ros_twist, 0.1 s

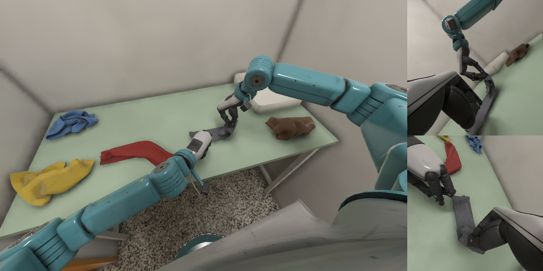R 473 -267 885, -25 -15 -96, 82 50 -29, 0, tips 13 38 125, 18 45 124, 5 51 126. L 431 -157 866, 38 -41 -83, -55 62 -56, 0, tips 21 -44 80, 17 -47 124, 6 -44 75. Base. Head -22 52. Camera 157 -28 1306, 57 -23 -79, -38 -93 0

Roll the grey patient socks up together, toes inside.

right_twist: {linear: {x: -0.016, y: -0.016, z: -0.009}, angular: {x: 0.09, y: -0.12, z: -0.06}}
right_gripper: {position: 0.000}
right_thumb: {thumb_x: 0.000, thumb_y: 0.000, thumb_z: 0.000}
right_index: {index_x: 0.000, index_y: 0.000, index_z: 0.000}
right_middle: {middle_x: 0.000, middle_y: 0.000, middle_z: 0.000}
left_twist: {linear: {x: 0.000, y: 0.000, z: 0.000}, angular: {x: 0.00, y: 0.00, z: 0.00}}
left_gripper: {position: 0.000}
left_thumb: {thumb_x: 0.000, thumb_y: 0.000, thumb_z: 0.000}
left_index: {index_x: 0.000, index_y: 0.000, index_z: 0.000}
left_middle: {middle_x: 0.000, middle_y: 0.000, middle_z: 0.000}
cmd_vel: {linear: {x: 0.000, y: 0.000}, angular: {z: 0.00}}
head: {pan: 0.00, tilt: 0.00}
